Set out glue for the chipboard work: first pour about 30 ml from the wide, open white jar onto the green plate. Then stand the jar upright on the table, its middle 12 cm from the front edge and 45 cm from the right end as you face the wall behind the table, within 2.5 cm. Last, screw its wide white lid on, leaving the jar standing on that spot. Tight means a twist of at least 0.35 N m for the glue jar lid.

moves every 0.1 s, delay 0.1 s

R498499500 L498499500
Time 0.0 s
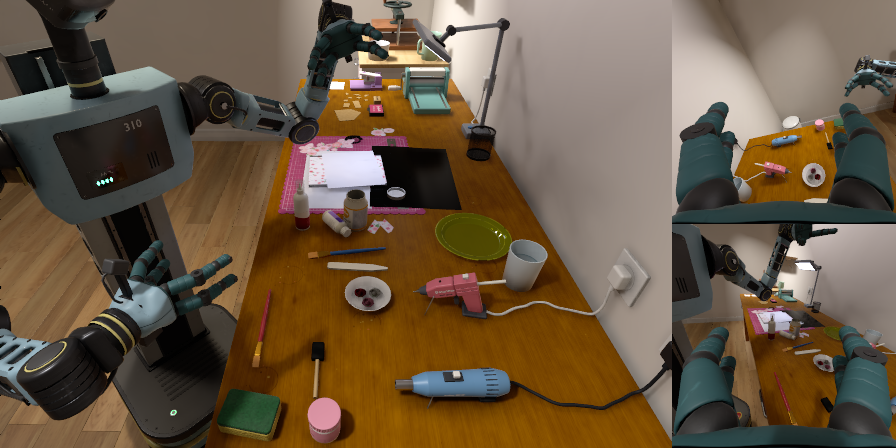C538 R445611366538507592592489463112t519434631i519566631m481566631r481434631e359631348 L507560453511512401407537494112t519566631i519434631m481434631r481566631e474623523

R498497500 L498497500
R499492500e501492500 L498492500e500492500
R499484500e501484500 L498484500e500484500
R499476500e501477500 L498475500e501476500
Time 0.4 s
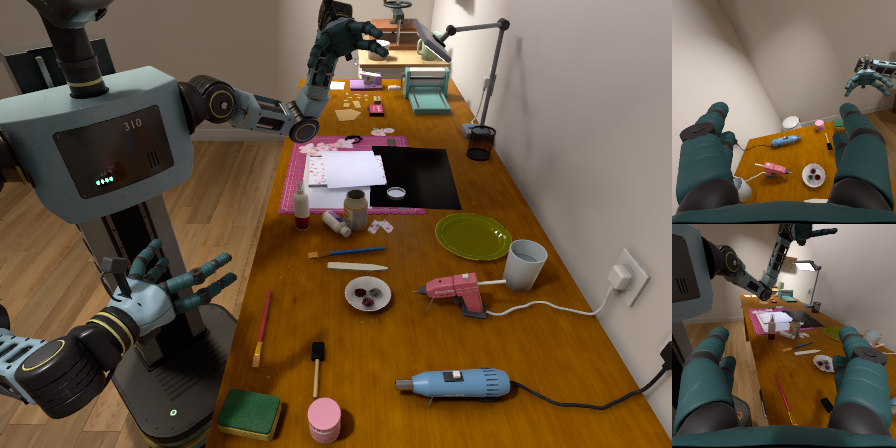C538 R445610366538507592592489462112t519434631i519566631m481566631r481434631e359630348 L507558452511512401407537494112t519566631i519434631m481434631r481566631e474622523

R498470500e501474499 L498470500e502471501
R498469500e501473499 L498469500e502470501
R498471500e501473500 L498471500e501472501
R499474500e501474500 L499474500e500474500
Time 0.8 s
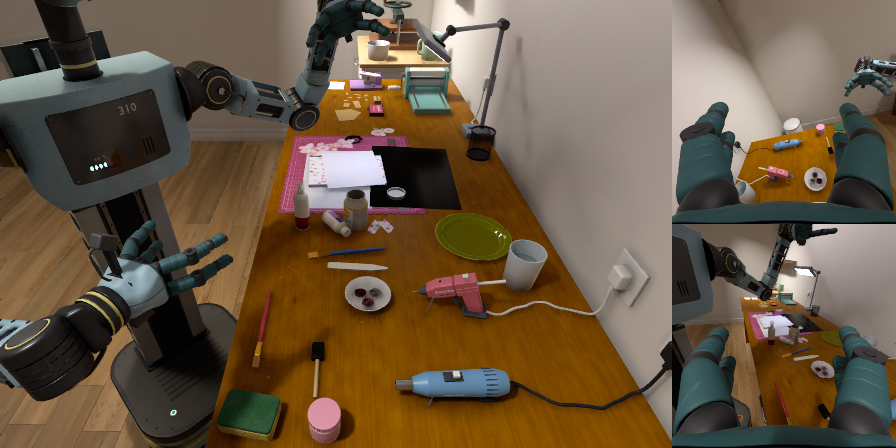C538 R445600366538507592592489462112t519434631i519566631m481566631r481434631e359622348 L507549452511512401407537494112t519566631i519434631m481434631r481566631e475613523

R499475500e501475500 L499475500e500475500
R499476500e501476500 L498476500e500476500
R498476501e500476500 L498476500e500477500
R498476501e500476500 L498475500e500476500
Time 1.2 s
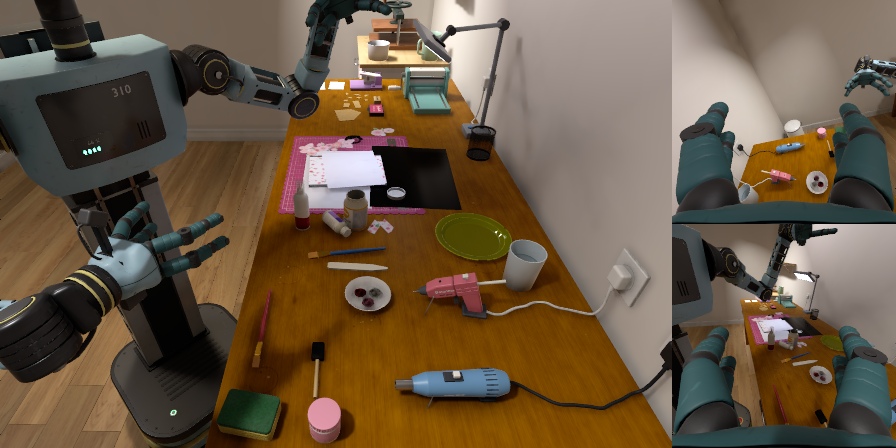C538 R445591366538507592592489462112t519434631i519566631m481566631r481434631e359613348 L507540452511512401407537494112t519566631i519434631m481434631r481566631e475604523

R498476500e500476501 L498475500e500476499
R498477500e500476501 L498477500e499477499
R498482500e500477502 L498482500e497482499
R498489500 L498489500
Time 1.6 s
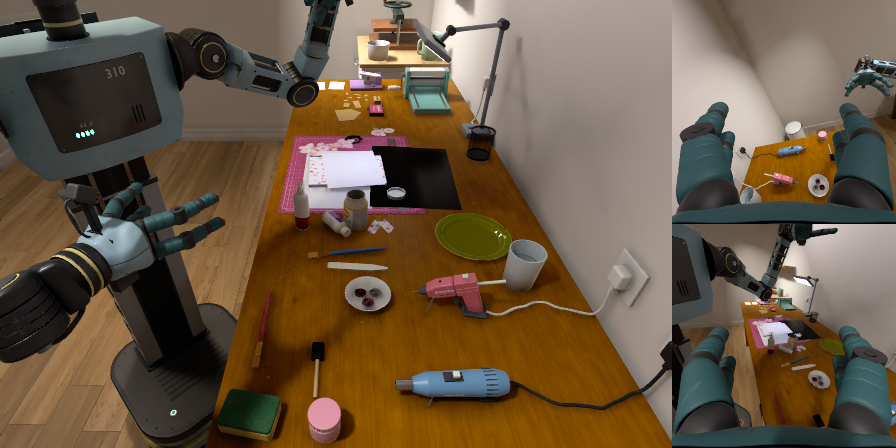C538 R445583366538507592592489462112t519434631i519566631m481566631r481434631e359605348 L507532452511512401407537494112t519566631i519434631m481434631r481566631e475596523

hold
R499499500
hold
hold
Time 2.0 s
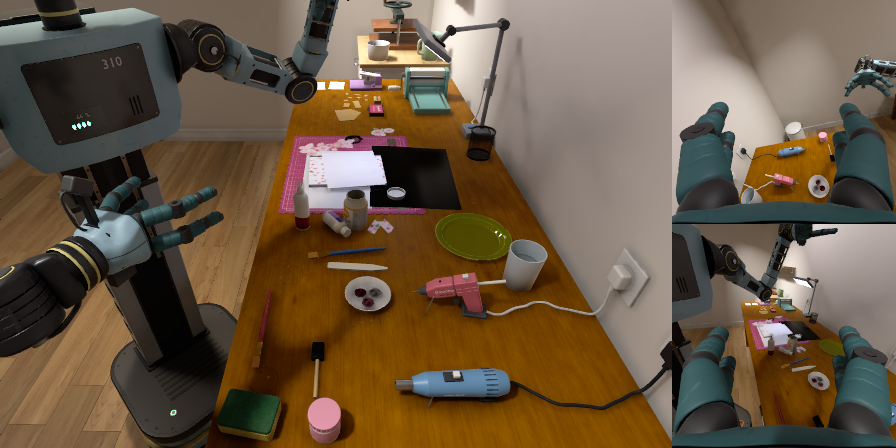C538 R445582366538507592592489462112t519434631i519566631m481566631r481434631e359601348 L507530452511512401407537494112t519566631i519434631m481434631r481566631e474593523

hold
R499500502502501501500t500504500i500496500m500496500r500504500 L499504504501498501500t500495500i500505500m500505500r500495500
R500501503504501503500t500512500i500488500m500488500r500512500 L501511508502496502500t500488500i500512500m500512500r500488500
R501504506507502505500 L504522514503493505500t500488500i500512500m500512500r500488500
R503506509510503508500t500511500i500489500m500489500r500511500 L507532520504490507500t500489500i500511500m500511500r500489500
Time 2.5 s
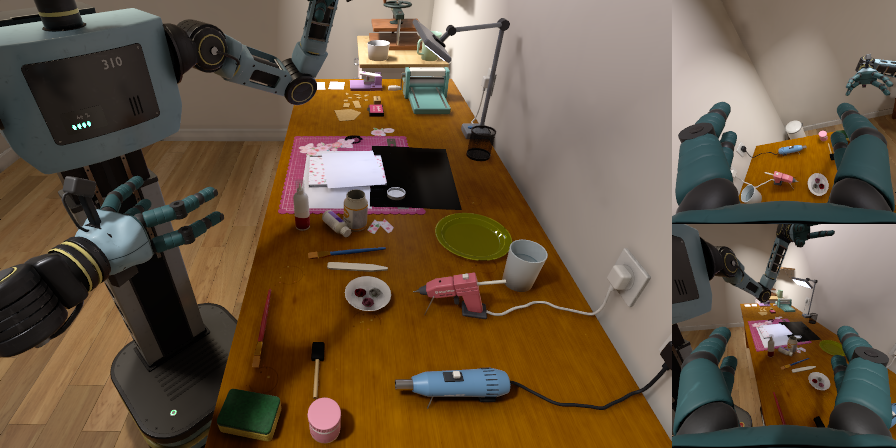C538 R445582367539506592592491462107t519438631i519562632m481562632r481438632e358602349 L507532453513513402407536493107t519561631i519438631m481438631r481562631e473595523

R504508513514504510500t500511499i500490499m500490499r500510499 L510543526505487510500t500490500i500511500m500511500r500489500
R505509515516504512500t500502500i500497500m500497500r500503500 L512550530507484511500t500494500i500509501m500509501r500491501
R506510516518505513500t500511501i500483501m500483501r500517501 L513555533508483512500i500503500m500503500r500497500
R506510516518505513500t500501500i500499500m500499500r500501500 L514556534508482513500t500498500i500503500m500503500r500497500
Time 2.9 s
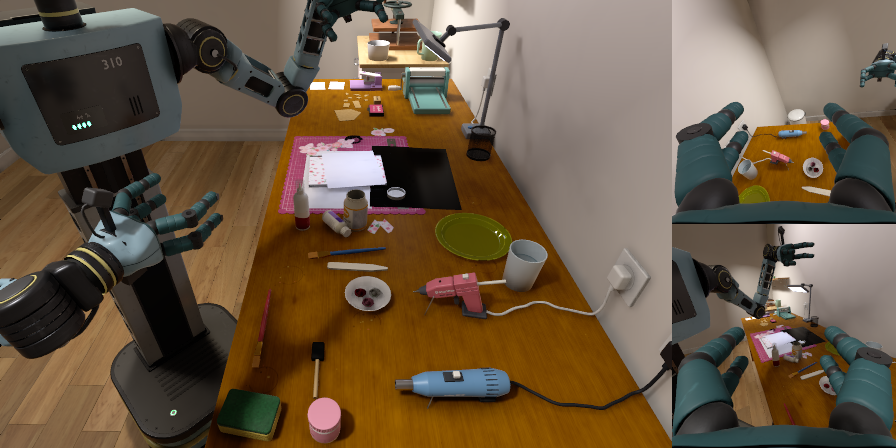C538 R447584370542497591590507458081t519452631i519550631m481550631r481450631e357606351 L511546462525519405406527481081t519548631i519451632m481451632r481549632e466604522

R506510516518505513500t500512500i500484500m500484500r500516500 L514557534508482513500t500487500i500518499m500518499r500482499
R506510516518505513500t500499499i500502499m500502499r500498499 L514557533508482513500t500499499i500502499m500502499r500498499
R507511516518505514500t500509500i500486499m500486499r500514499 L514557533508482513500t500492499i500512499m500512499r500488499e465514504
R506511516518505514500t500496499i500505499m500505499r500495499 L514556533508482513500t500506500i500493500m500493500r500508500
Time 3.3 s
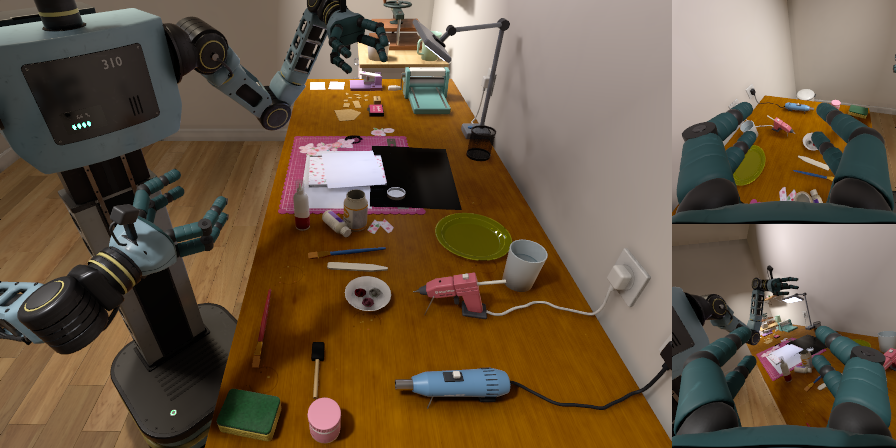C538 R450588376549485586585531457064t519459631i519540632m481540632r481460632e354612356 L517566474540532414409515463063t519540631i519461632m481461632r481539632e454612521

R506511516518505514500t500497500 L514556534508482513500i500494500m500494500r500506500
R506510516518505513500 L514556534509482513500
R506510516518505513500i500505500m500505500r500495500e487510513 L514557534509482513500
R506510516518505514500 L514557533508482512500
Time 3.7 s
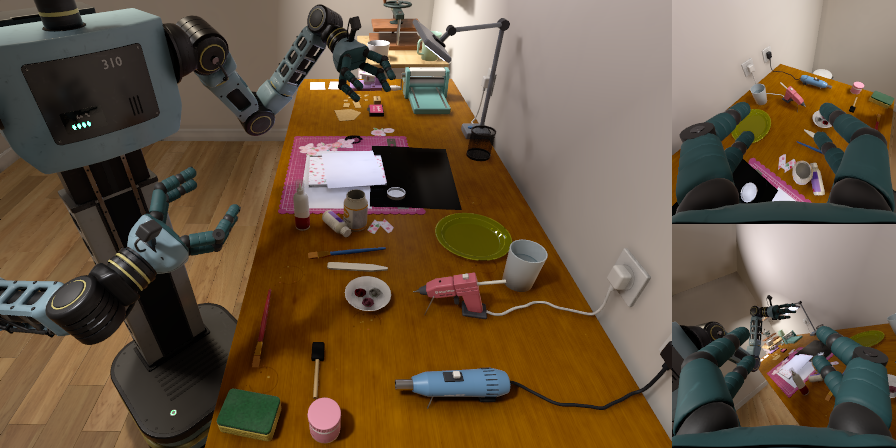C538 R453591381557476579575554461070t519456631i519543631m481543631r481457631e350617362 L523586486551547428417505445073t519546631i519456631m481456631r481544631e442616522

R506510516518505514500 L514556533508482512500
R506510516518506514500 L515556533508482513500
R506510517518506513500 L515556533508482513500
R506510517518505513500 L515557533508482513500
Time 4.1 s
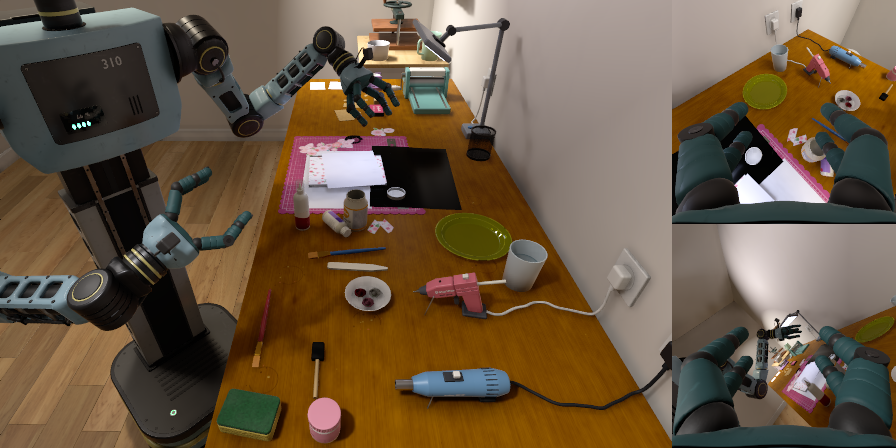C538 R456595387566471569562573471073t519455631i519545631m481545631r481455631e346620366 L528607498556561444430499429076t519546631i519455631m481455631r481545631e435617522

R506510517518505513500 L515557533508481512500
R507509516518505514500 L516556532508481512500
R506509517518505514500 L516555528508482512500
R506509516518505514500 L517554523507483511500
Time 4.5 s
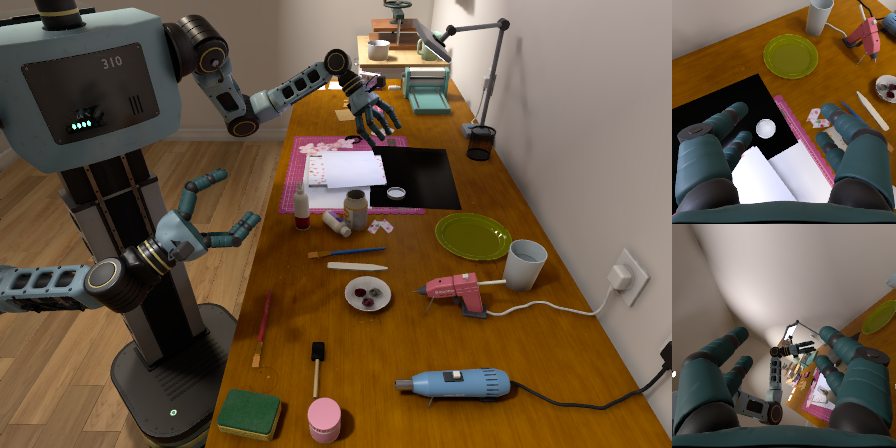C538 R459598392575468558548587485073t519455631i519545631m481545631r481455631e342623372 L534627510556574462447497415076t519546631i519454631m481454631r481546631e434618522

R506510517518505513500 L519553515507485510500
R506509516518505513500 L520551508506486509500
R506509517518505513500 L520545501505489508500
R506509516517505513500 L517538497504491506500
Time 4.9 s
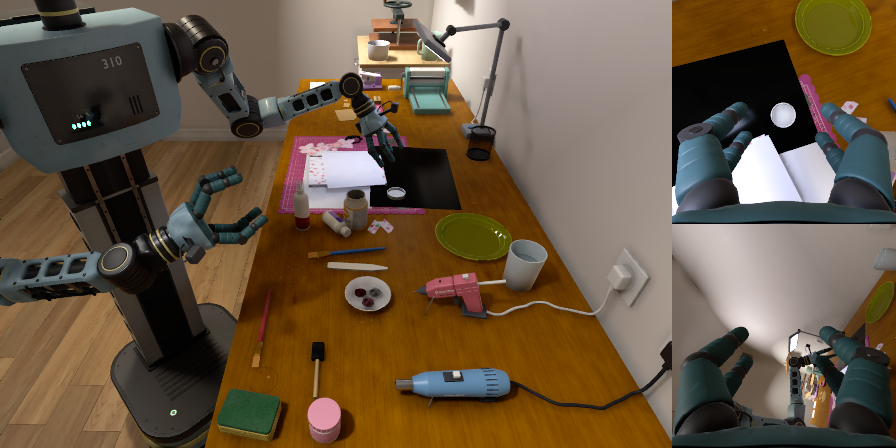C538 R462602398584470546532595503073t519455631i519545631m481545631r481455631e340625376 L541647517551583478464498407076t519546631i519454631m481454631r481546631e438618521

R505508514515504512500 L514527496504493504500
R503506510511503509500 L509518496503495503500
R501503506507502505500 L505508497
hold
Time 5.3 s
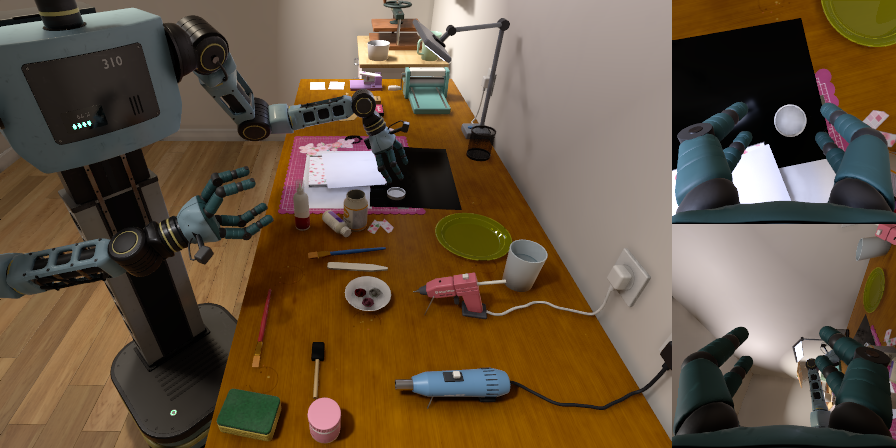C538 R465605403590475537519596519073t519455631i519545631m481545631r481455631e339625377 L546658516547587487473500404076t519546631i519454631m481454631r481546631e444618518

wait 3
L499499500
hold
R497499500
L498498500
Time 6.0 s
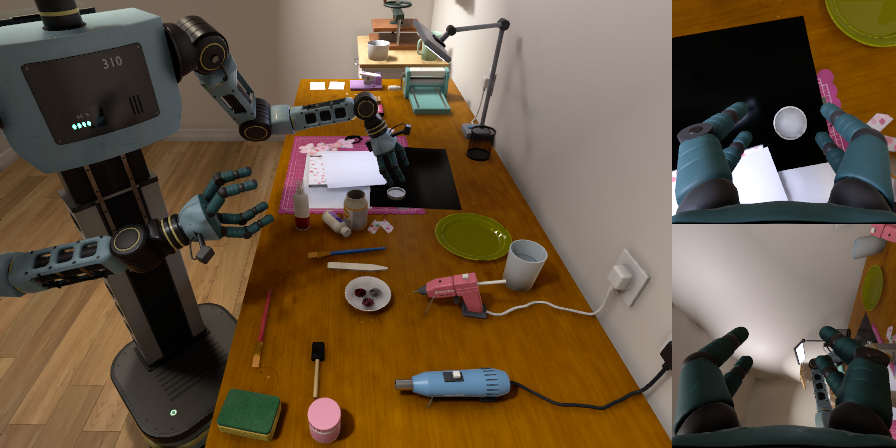C538 R465605403590476535517596522073t519455631i519545631m481545631r481455631e339625377 L547659516547588488474500403076t519546631i519454631m481454631r481546631e445618517

hold
hold
hold
L500502499
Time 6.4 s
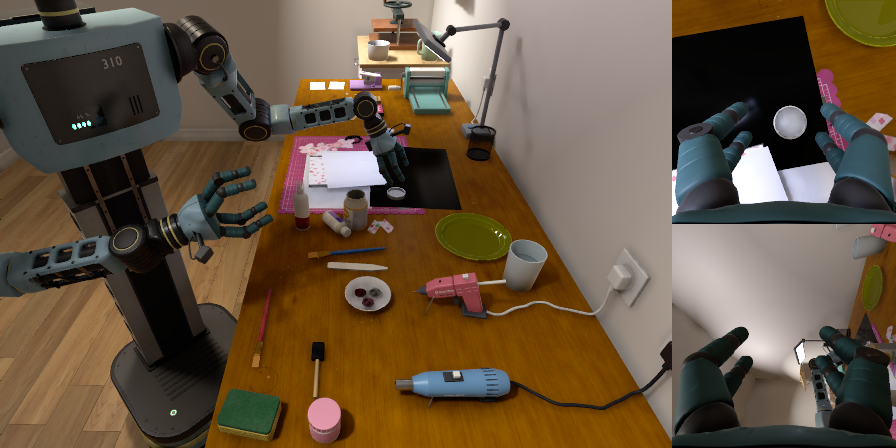C538 R464605403590476535517596522073t519455631i519545631m481545631r481455631e339625377 L546659516547588488474500403076t519546631i519454631m481454631r481546631e445618517

L501506498t500496500i500506500m500506500r500494500
L503512495t500498500i500501500m500501500r500499500
L505517494t500495500i500508500m500508500r500492500
L506521493t500500499i500499500m500499500r500501500
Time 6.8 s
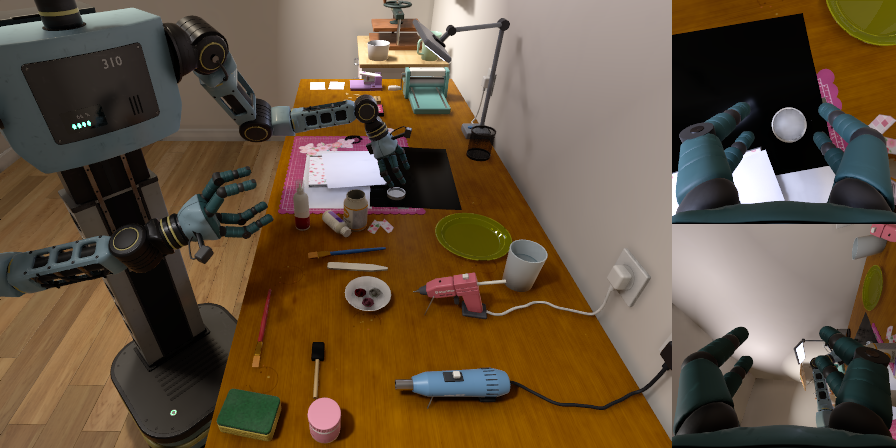C538 R465605403590476535517596522073t519455631i519545631m481545631r481455631e339625377 L547662515547588487474500403071t519544631i519457631m481457631r481543631e445619517

L506523493t500501500
L504522494t500502500e504501496
L502518496
L500512498
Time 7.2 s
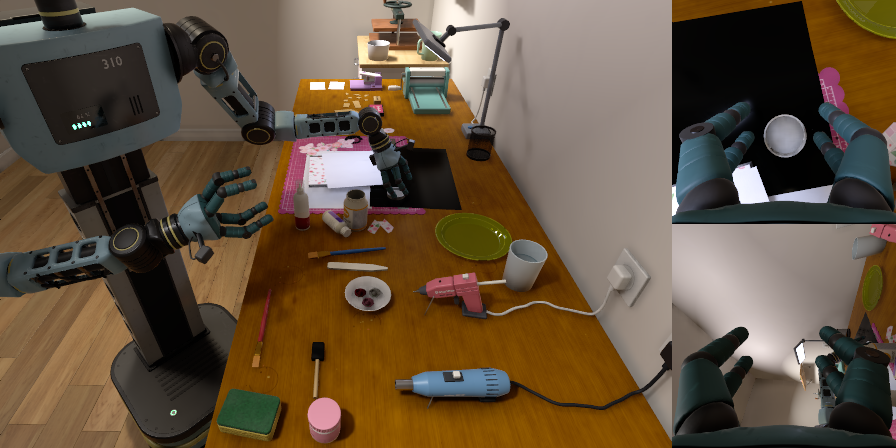C538 R465605403590476535517596522073t519455631i519545631m481545631r481455631e339625377 L550670512547588488474500404071t519544631i519457631m481457631r481543631e447619514

L499507499
hold
hold
hold
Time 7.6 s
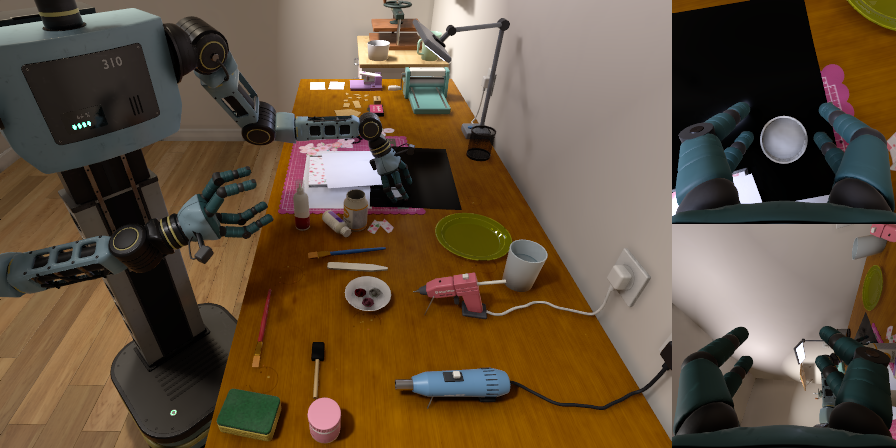C538 R464605403590476535517596522073t519455631i519545631m481545631r481455631e339625377 L550673512547588488474500404072t519544631i519456631m481456631r481544631e448620514

Lt500488500i500511500m500511500r500489500
hold
Lt500489500i500511500m500512500r500489500
Lt500497499i500506499m500506499r500494499
Lt500492499i500513498m500514498r500487498
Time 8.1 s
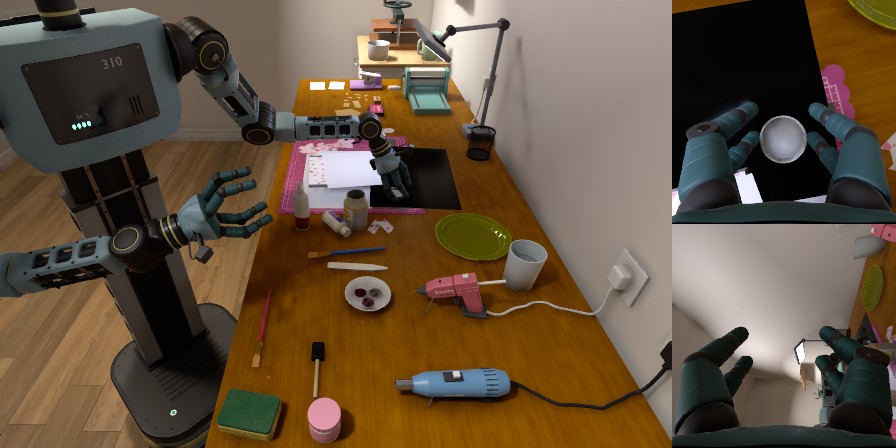C538 R464605403590476535517596522073t519455631i519545631m481545631r481455631e339625377 L550673512547588488474500404050t519533631i519466631m481465631r481534631e448620514

Lt500488498i500519496m500521496r500480496
Lt500489498i500517496r500481496
Lt500504501i500493501m500503500r500499500
hold
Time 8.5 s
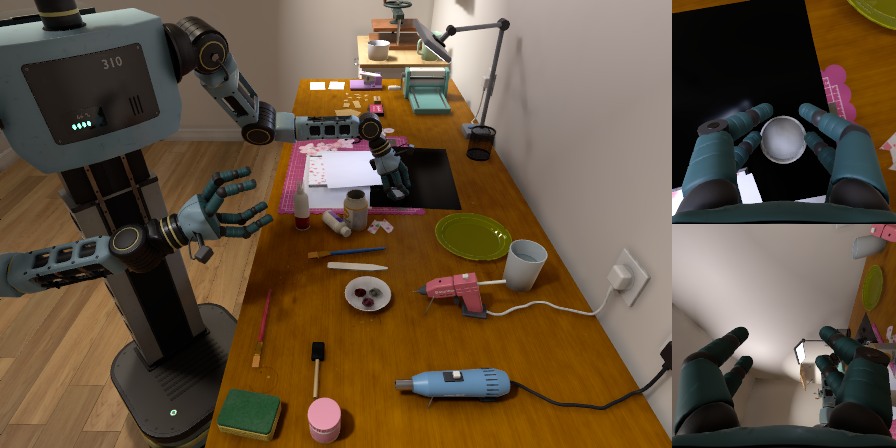C538 R465605403590476535517596522073t519455631i519545631m481545631r481455631e339625377 L550673512547588488474500404023t519522629i519483628m481467631r481532631e448620514

Li500486503m500503500
Lm500504500
Lr500496500
L498497499499500499500m500505500
L497491497498501499500
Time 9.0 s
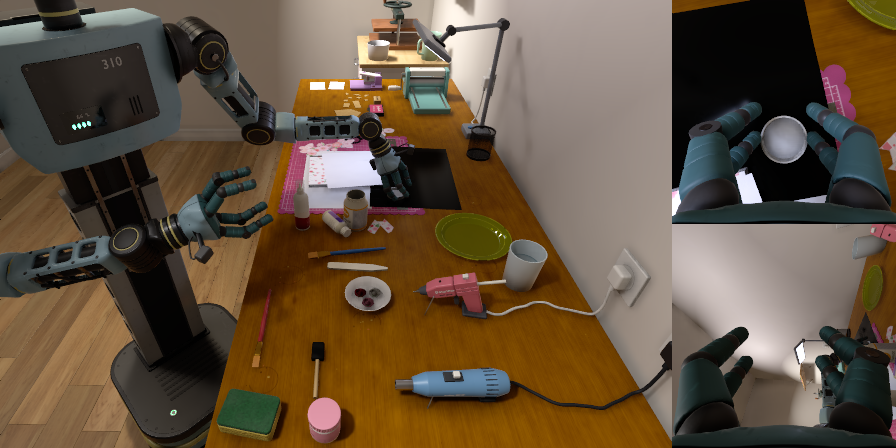C538 R464605403590476535517596522073t519455631i519545631m481545631r481455631e339625377 L550673512547588488474500403046t519531631i519469631m481466631r481534631e448620514

L495481493497503498500r500495499
L493469489496505497500m500506500r500494499
L490458484495508495500
L488450479494510494500m500506499r500494499
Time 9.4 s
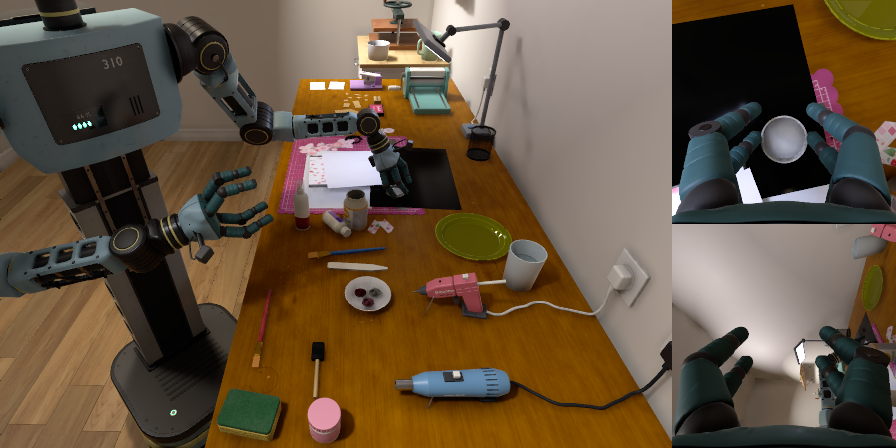C538 R465605403590476535517596522073t519455631i519545631m481545631r481455631e339625377 L549667510548586484471498404046t519531631i519469631m481467632r481534631e446620515

L485448473493512493500m500507499r500493499
L482450468492513493500
L479455463491515492500
L477462457490517491500m500508499r500492499
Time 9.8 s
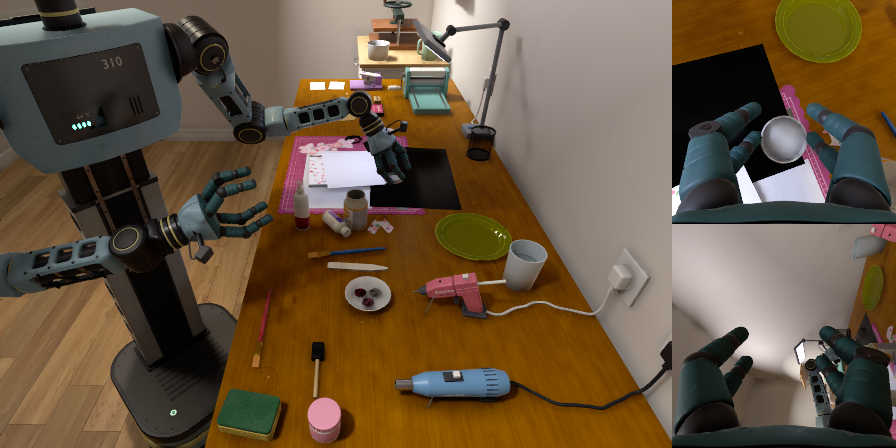C538 R464605403590476535517596522073t519455631i519545631m481545631r481455631e339625377 L544650501552581471459494409047t519531631i519468631m481467632r481534631e440620516

R499500501501500501500 L476466453489518491500m500508498
R500501502502501502500 L474470451488518491500
R501502504505502504500 L473471450488518490500m500508498r500491499
R502503506507502506500 L473471449488518490500
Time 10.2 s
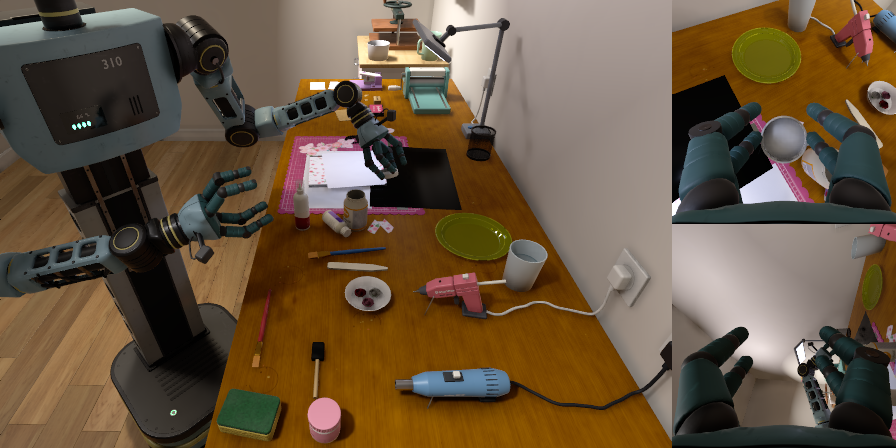C538 R465605404591476535516596523073t519455631i519545631m481545631r481455631e339625376 L536638486552571452441489420047t519531631i519468631m481467631r481534631e435622515

R503505510511503508500 L474471449488519490500m500509499r500490499
R505506512513504510500 L474471449488519490500
R506508514515504512500 L474472449488519490500
R507508515516504513500 L474471449488519489500m500510499r500490499
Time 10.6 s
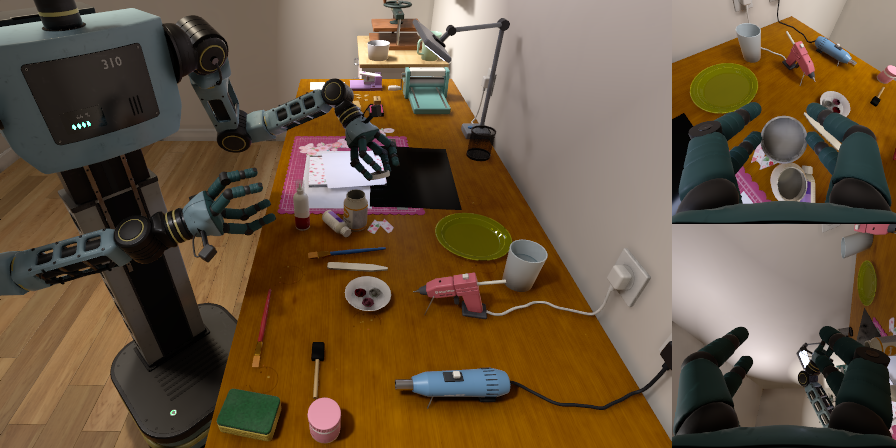C538 R466607406594480529509594533073t519455631i519545631m481545631r481455631e340625375 L528628468547557433424488436047t519531631i519468631m481467631r481533631e430624511

R511509515516504513500 L474471449488519490500r500489498
R517508516515504512500 L474471449488519490500m500511498
R526507516514504511500 L474471449488519490500
R536506517512504510500 L474472449488518490500r500489498
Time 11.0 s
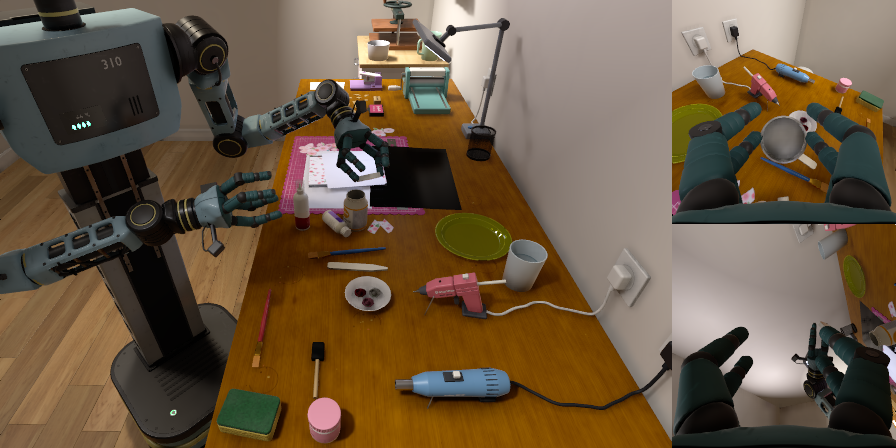C538 R471610411597490521498586551073t519455631i519545631m481545631r481455631e346623372 L519618450537542417411490455047t519531631i519468631m481467631r481533631e429626507

R541505516510503508500 L475473451488517490500m500512498
R542503514508502506500 L477475456489516491500r500488498
R536502511506501505500 L481479464491513493500
R527501508504501504500 L486485474494510495500m500513498
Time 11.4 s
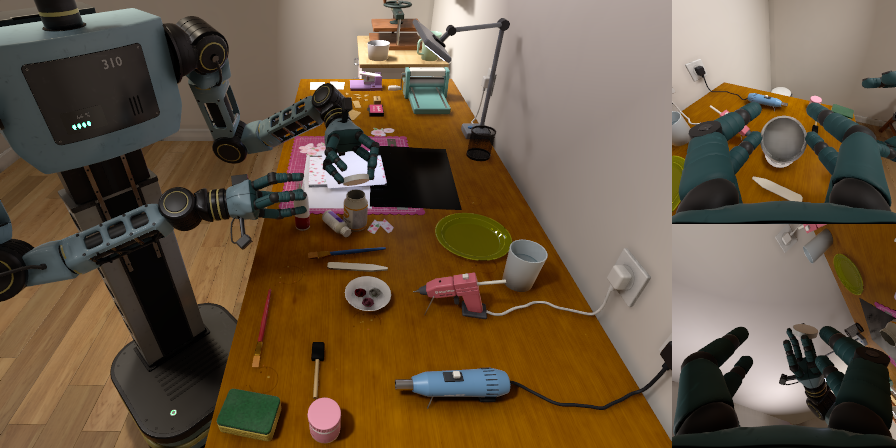C538 R484613417599497517492578562073t519455631i519545631m481545631r481455631e360623377 L510609433523527407403497475047t519531631i519468631m481467631r481533631e431627502

R516500505 L491490484496506497500
R507499503 L494495492r500487498
hold
Lm500514498
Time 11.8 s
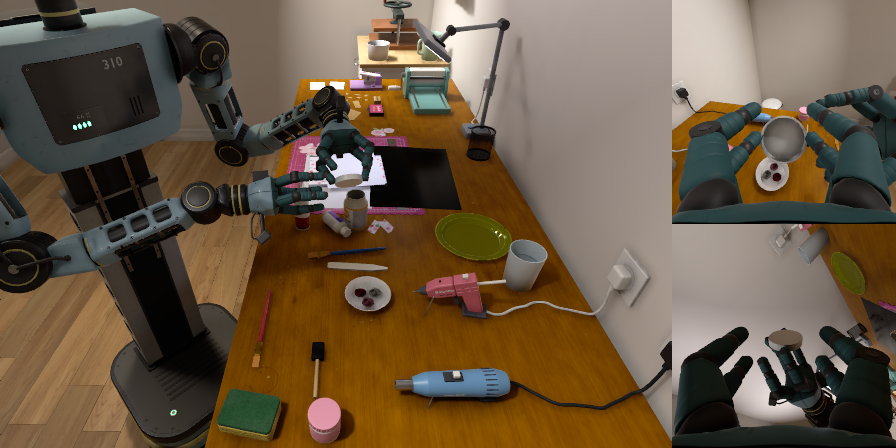C538 R492613419599500516490575565073t519455631i519545631m481545631r481455631e368621380 L507605426516521404401500484047t519531631i519468631m481467631r481533631e433628500

L499499500r500487497
hold
R500500500 Lm500515498r500486497
R503500500
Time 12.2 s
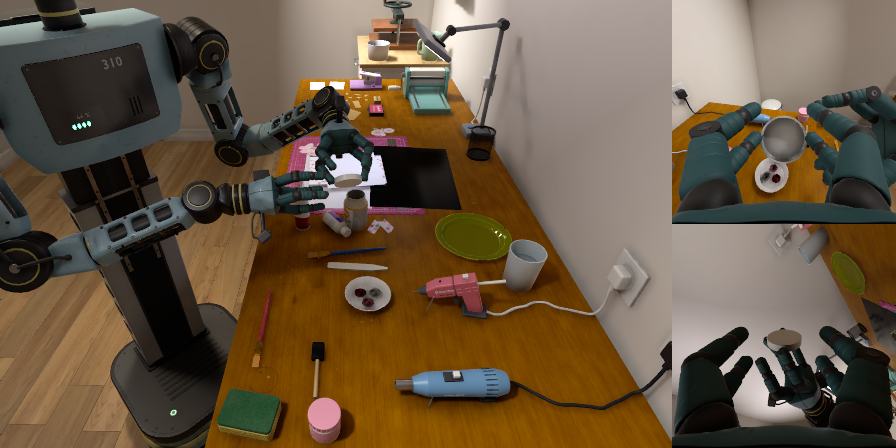C538 R492613419599500516490575565073t519455631i519545631m481545631r481455631e368621380 L507605425516521403401500484047t519531631i519468631m481467631r481533631e433628500

R508499501500501500500
R513499502500501501500 Lm500515497
R518499504500502501500 Lm500516497
R522499504500502502500 Lr500485497
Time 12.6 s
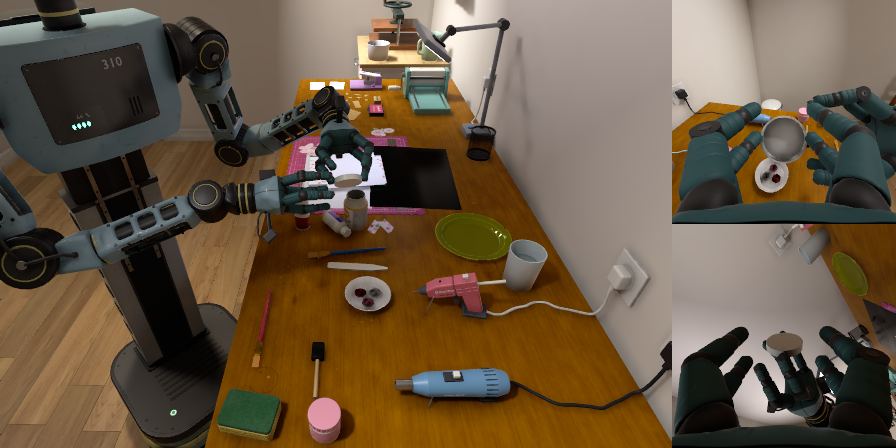C538 R496613419599501515490575565073t519455631i519545631m481545631r481455631e371621381 L507605425516521403401500484047t519531631i519468631m481467631r481533631e433628500

R522499504
R519499503
R513499502 Lm500517496
R508499501
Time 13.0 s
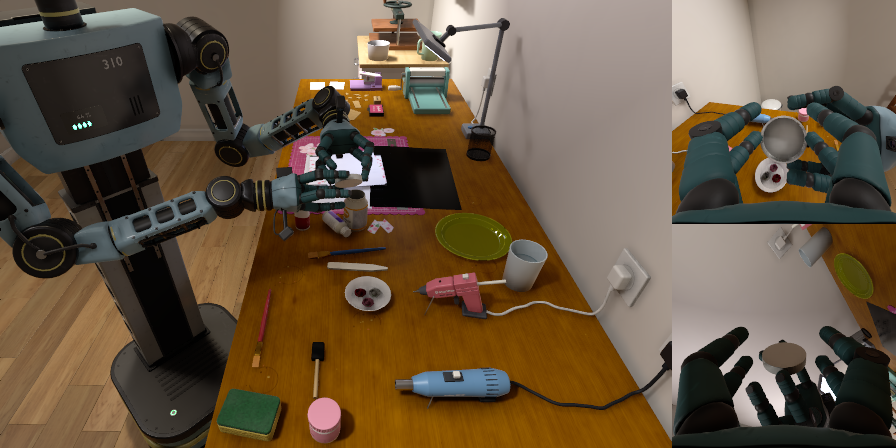C538 R504613421599502513490575565073t519455631i519545631m481545631r481455631e377618385 L507605426516521403401500484047t519531631i519468631m481467631r481533631e433628500

R504499501 Lr500484497
R501499501
Lm500517496
Lr500483497
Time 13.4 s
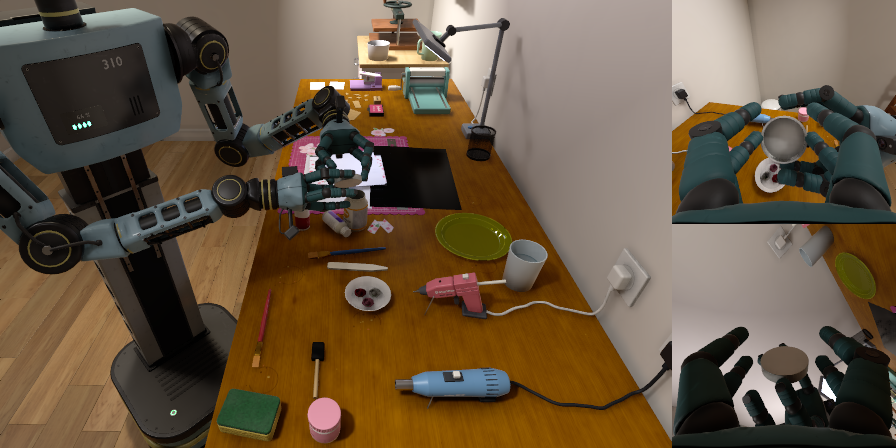C538 R506613421599502513490575565073t519455631i519545631m481545631r481455631e380617386 L507605426516521403401500484047t519531631i519468631m481468631r481533631e433628500

Rt500511500i500488500m500488500r500512500
hold
Rt500511500i500489500m500489500r500511500 Lm500517496r500482497
Rt500502499i500496499m500496499r500504499
Rt500507499i500488498m500488498r500512498 Lm500518496
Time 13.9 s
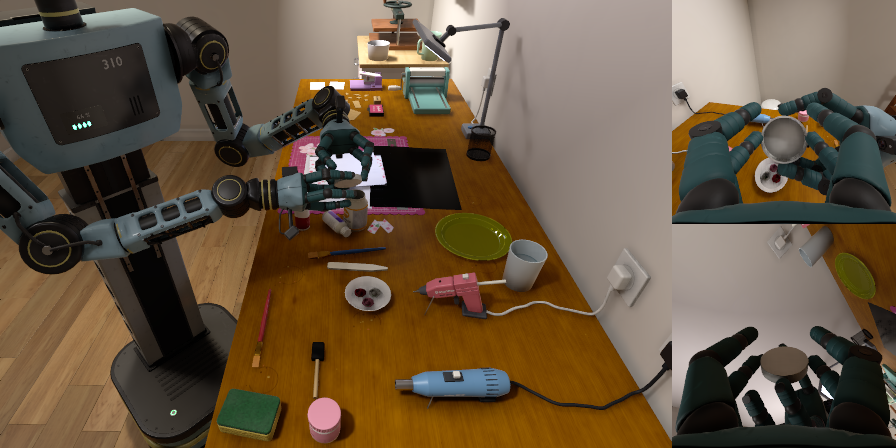C538 R506613421599502513490575565052t519466631i519534631m481535631r481465631e380617386 L507605426516521403401500484047t519531631i519468631m481468631r481533631e433628500

Rt500513497i500480495m500479495r500521495
Rt500516497i500476494m500474494r500526494 Lr500481496
Rt500497501i500505501m500498500r500502500 Lr500480496
Rm500497500
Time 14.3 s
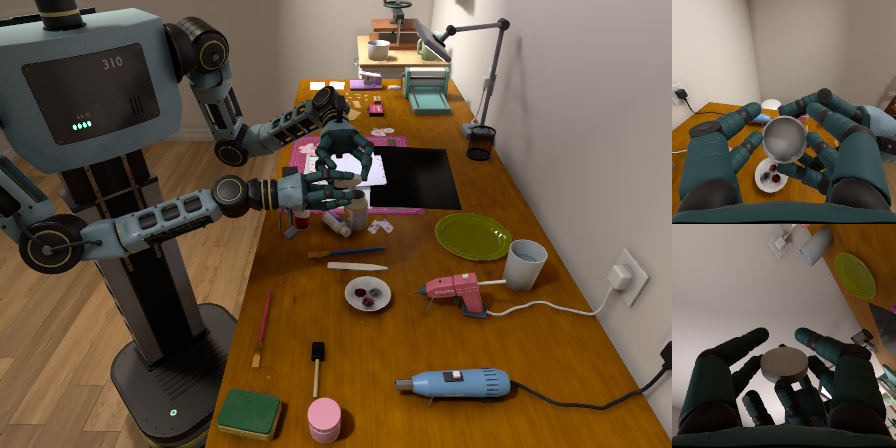C538 R506613421599502513490575565020t519479629i519516627m481533631r481467631e380617386 L507605425516521403401500484047t519531631i519468631m481468631r481533631e433628500

hold
Rr500504500 Lr500480496
Rt500499500m500495500 Lr500479496
Rm500494500r500505500 Lm500518496r500479495
hold
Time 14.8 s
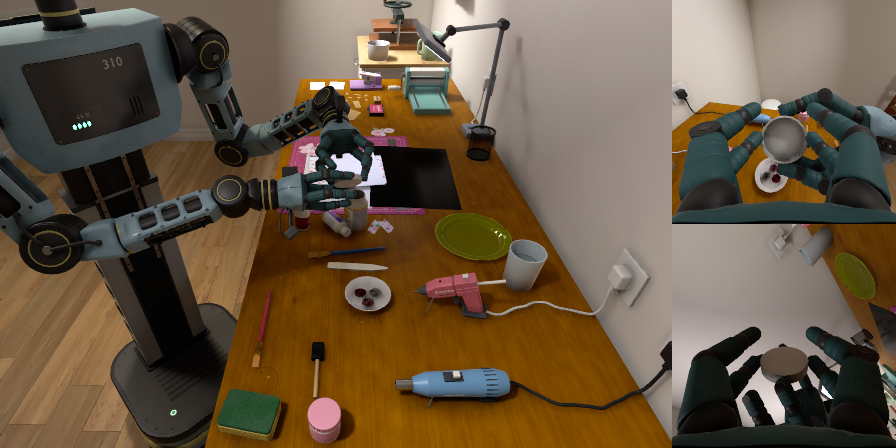C538 R506613421599502513490575565046t519468631i519531631m481534631r481466631e380617386 L507605426516521403401500484047t519531631i519468631m481468631r481533631e433628500

Rm500493500r500506500 Lt500509500i500491500m500509498r500488497
Lm500508499r500489498
Rm500492499r500507500 Lm500507499r500490498
Rr500507499 Lm500506499r500492499
Rm500491499r500508499 Li500499500m500505499r500493499
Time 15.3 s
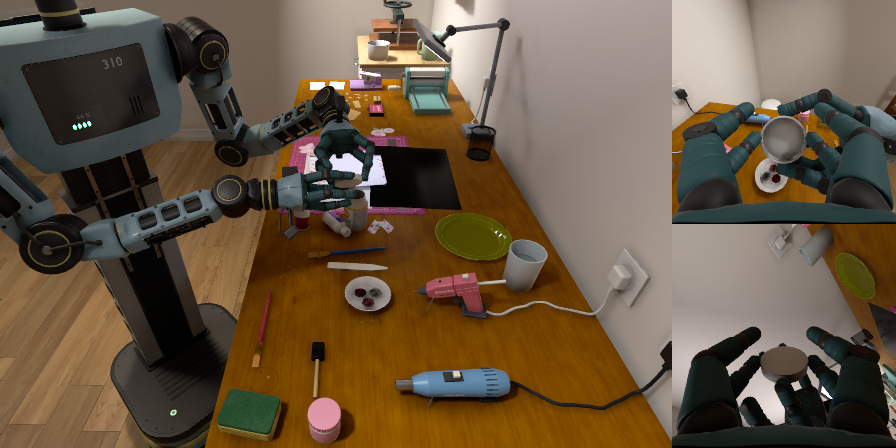C538 R506613421599502513490575565046t519468631i519531631m481534632r481466632e380617386 L507605425516521403401500484063t519540631i519460631m481466631r481533631e433628500

Lm500504499r500495499
Rm500490498r500508499 Lm500503499r500496499
Rr500509498 Lm500502499r500498499
Rm500489498 Lm500501500r500499499
Lm500499500r500500499
Rm500489498r500510498 L498497502t500506500i500494500m500492501r500507501
Rm500488498 L498494506m500491501r500509501
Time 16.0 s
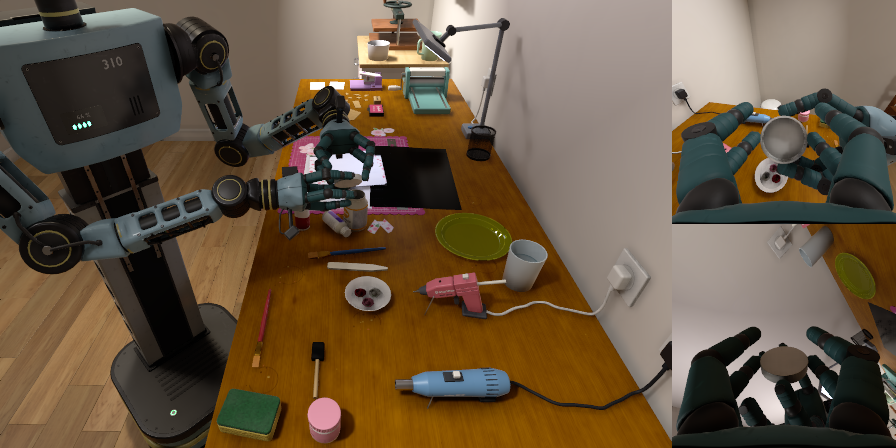C538 R506613421599502513490575565046t519468631i519531631m481534631r481466631e380617386 L507605425516521403401500484064t519540631i519460631m481465631r481535630e433628500

Rr500511498 L497491513m500490501r500510501
Rm500488498 L497489522m500494500r500507500
R498499499499500500500r500512498 L496492532501499500500t500504500i500496500m500493500r500508500
R496498498497500500500m500487498 L496499542503498500500i500496500
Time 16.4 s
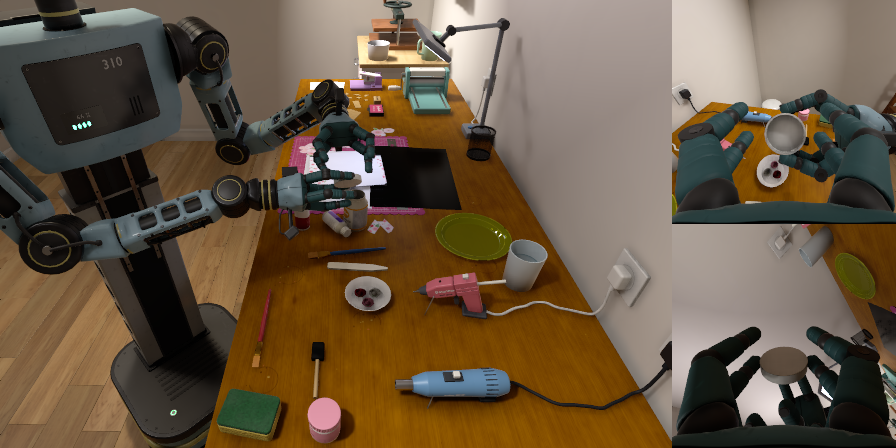C538 R506613421599502513490575565046t519468631i519531631m481533631r481466631e380617386 L506602431516521403401500484075t519546631i519455631m481456632r481544631e433627501

R492497496493501500500r500513498 L497509550504496501500
R488495494489501500500 L498520555505495501500
R484493492484501499500 L498529557506494502500
R481492490480501499500m500486497r500514498 L499534559506494502500
